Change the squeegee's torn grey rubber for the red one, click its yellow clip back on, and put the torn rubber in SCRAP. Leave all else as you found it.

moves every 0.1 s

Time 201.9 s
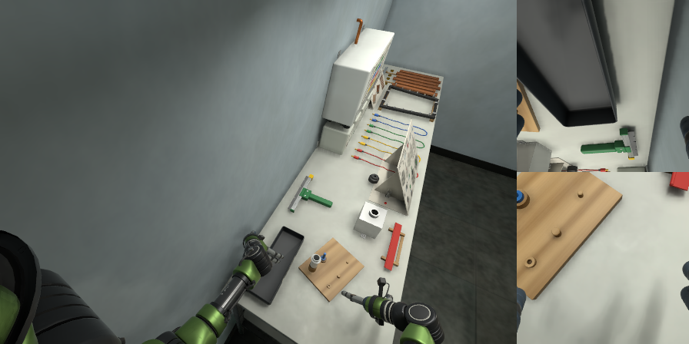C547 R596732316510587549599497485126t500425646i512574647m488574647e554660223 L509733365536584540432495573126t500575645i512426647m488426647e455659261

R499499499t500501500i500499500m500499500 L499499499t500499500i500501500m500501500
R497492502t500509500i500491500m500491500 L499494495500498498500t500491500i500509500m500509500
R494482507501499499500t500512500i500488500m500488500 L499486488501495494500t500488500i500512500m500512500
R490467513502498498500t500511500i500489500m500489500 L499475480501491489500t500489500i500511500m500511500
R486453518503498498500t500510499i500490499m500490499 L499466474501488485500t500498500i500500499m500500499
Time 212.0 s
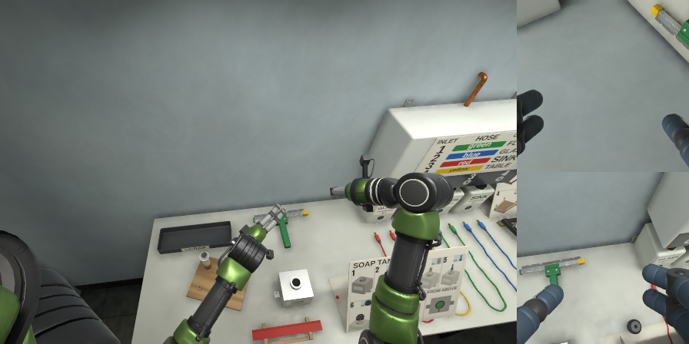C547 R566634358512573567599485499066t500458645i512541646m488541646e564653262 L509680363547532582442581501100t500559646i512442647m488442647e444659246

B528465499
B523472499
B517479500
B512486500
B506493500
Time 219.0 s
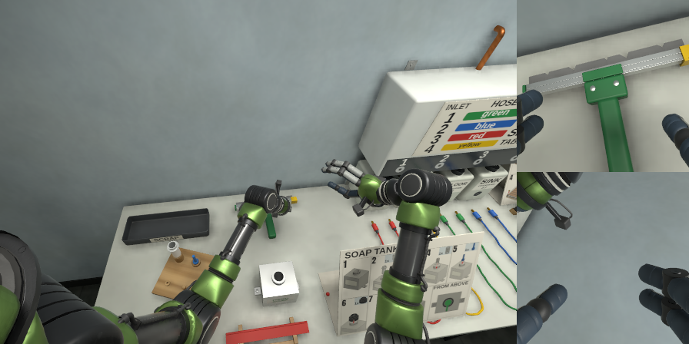C547 R553632367426526562465406498059t500461645i512538647m488538647e568651264 L512696387486583554598521492100t500559646i512442647m488442647e464655281

R494499501508480485500 L500505509492481484500
R494498500507481486500 L500505509493482484500
R494499500506483487500 L500504508494484486500
R495499500505486489500 L499504506495487488500
R496499499504490493500 L499502504496491492500
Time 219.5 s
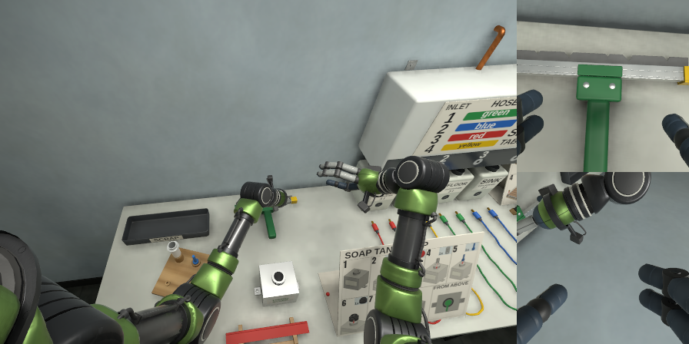C547 R550632367419535546452414481059t500461645i512538647m488538647e569648270 L512698390492590543599502513100t500559646i512442647m488442647e464654284

R498499499
L500499500
hold
hold
hold
R498499498501497497500 L498506501t500495500i500504500m500504500
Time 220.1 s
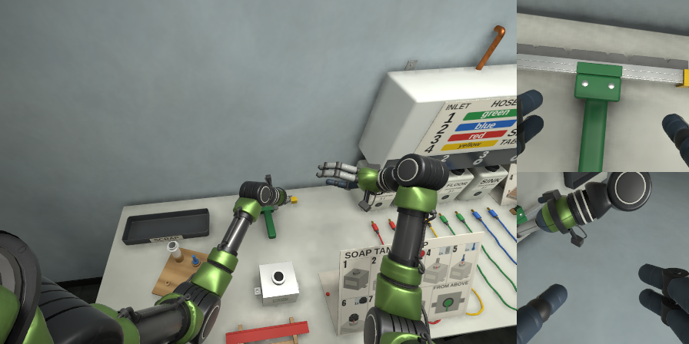C547 R550632367418536544451416478059t500461645i512538647m488538647e569648271 L513698390493591541599500516100t500559646i512442647m488442647e464653285

R497499498502492494500 L496513504
R495499499504487490500 L494522507i500504500m500504500
R494499501505483487500 L493528510t500495500i500505500m500505500
R494498503506480486500 L494530511t500495500
R494496506506479485500 L495530511t500495500i500505500m500505500
